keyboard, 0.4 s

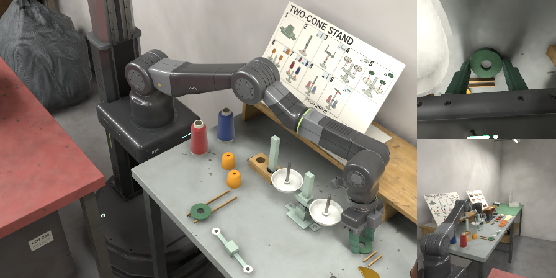R 388 1072 808, 14 97 -18, 76 0 64, 50. Base. Camera 1888, 0 66 75, 100 1 0

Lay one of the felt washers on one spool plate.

> a2 r46 x2
